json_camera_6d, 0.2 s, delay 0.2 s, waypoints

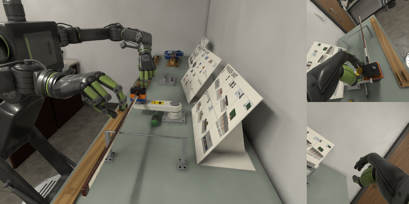R -84 16 436, 69 71 13, 67 -58 -46, 20, tips 15 29 124, 23 64 125, 7 65 125, -10 40 66, -22 39 59. L -47 -87 898, -1 91 42, -15 -42 90, 26, tips 16 -27 124, 24 -67 125, 6 -68 125, -10 -42 59, -22 -40 54. Base. Camera 470, 1 -91 -42
{"right": {"position": [-0.084, 0.016, 0.436], "rotation": [0.253, -0.409, 0.877, 0.674, -0.576, -0.463], "gripper": 0.020, "thumb": [0.015, 0.029, 0.124], "index": [0.023, 0.064, 0.125], "middle": [0.007, 0.065, 0.125], "ring": [-0.010, 0.040, 0.066], "little": [-0.022, 0.039, 0.059]}, "left": {"position": [-0.047, -0.087, 0.898], "rotation": [-0.989, 0.056, -0.139, -0.150, -0.419, 0.896], "gripper": 0.026, "thumb": [0.016, -0.027, 0.124], "index": [0.024, -0.067, 0.125], "middle": [0.006, -0.068, 0.125], "ring": [-0.010, -0.042, 0.059], "little": [-0.022, -0.040, 0.054]}, "base": [0.000, 0.000, 0.000]}

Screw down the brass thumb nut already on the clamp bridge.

{"right": {"position": [-0.084, 0.017, 0.436], "rotation": [0.252, -0.409, 0.877, 0.683, -0.567, -0.461], "gripper": 0.020, "thumb": [0.015, 0.029, 0.124], "index": [0.023, 0.063, 0.125], "middle": [0.007, 0.065, 0.125], "ring": [-0.010, 0.040, 0.065], "little": [-0.022, 0.039, 0.059]}, "left": {"position": [-0.048, -0.086, 0.896], "rotation": [-0.725, 0.277, -0.631, -0.689, -0.316, 0.653], "gripper": 0.026, "thumb": [0.016, -0.027, 0.124], "index": [0.024, -0.067, 0.125], "middle": [0.006, -0.067, 0.125], "ring": [-0.010, -0.040, 0.065], "little": [-0.021, -0.039, 0.059]}, "base": [0.000, 0.000, 0.000]}
